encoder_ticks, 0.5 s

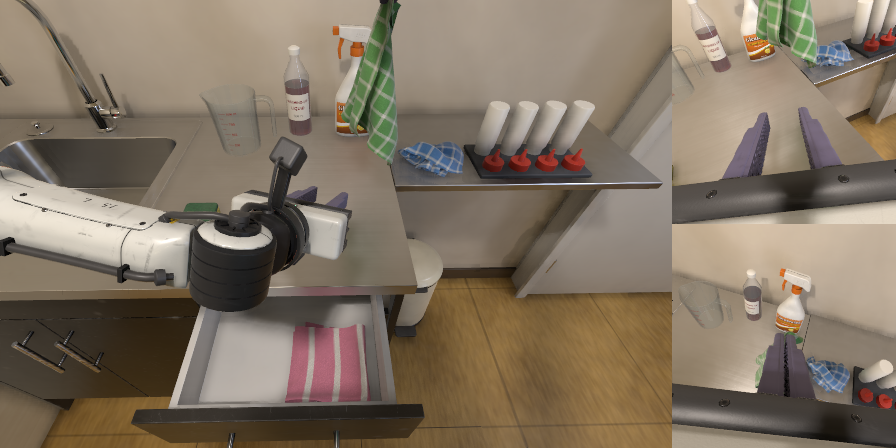R joints 115 22 -86 74 75 -73 -135, 681 -74 1289, 75 15 -64, 20 -98 1, 2. L joints 91 30 -102 128 20 -78 -85, 519 15 1049, 84 -26 -47, -30 -96 0, 39. Torso joints 400. Base. Head 0 46. Camera 151 0 1371, 70 0 -72, 0 -100 0
3361,2294,1070,2893,2899,1222,510,2,3081,2384,883,3508,2273,1156,1083,39,400,0,0,2048,2049,2570

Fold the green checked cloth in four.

3361,2295,1070,2893,2899,1222,509,4,3082,2328,897,3449,2261,1117,1099,39,400,0,0,2048,2049,2569
